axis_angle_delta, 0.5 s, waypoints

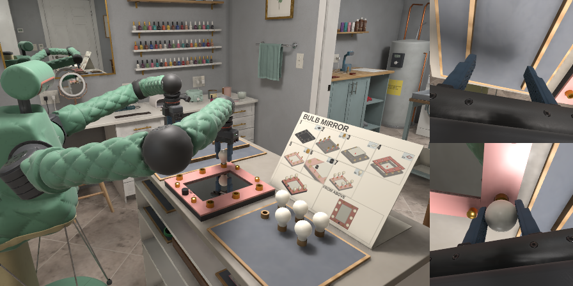R 753 -219 69, 0 0 -100, -55 84 0, 43. L 610 8 133, 0 0 -100, 18 -98 0, 78. Base. Camera 308 -1269 552, 34 87 -35, 93 -37 -2

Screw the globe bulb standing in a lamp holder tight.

right position: 0.0 0.0 -0.1; rotation: 0.00 0.00 -1.00 55.6; gripper: 3.8
left position: 0.0 0.0 0.0
base: 0.0 0.0 0.0
